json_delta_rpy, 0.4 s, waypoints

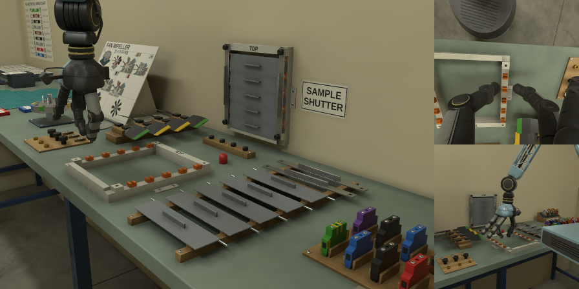R 428 278 951, -1 6 -100, -18 98 6, 26, tips 0 -26 176, 30 123 159, 0 23 178, -30 125 157. Camera 214 -790 1225, 46 84 -29, 88 -48 0

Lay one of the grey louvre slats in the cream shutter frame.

{"arm": {"position": {"x": 0.1, "y": -0.3, "z": 2.2}, "rotation": {"roll": -0.1, "pitch": 0.2, "yaw": 0.0}, "thumb": {"thumb_x": 0.0, "thumb_y": -0.2, "thumb_z": 0.0}, "index": {"index_x": 0.0, "index_y": 1.6, "index_z": -1.2}, "middle": {"middle_x": 0.0, "middle_y": 0.1, "middle_z": 0.0}, "ring": {"ring_x": 0.0, "ring_y": -0.6, "ring_z": 0.5}}}
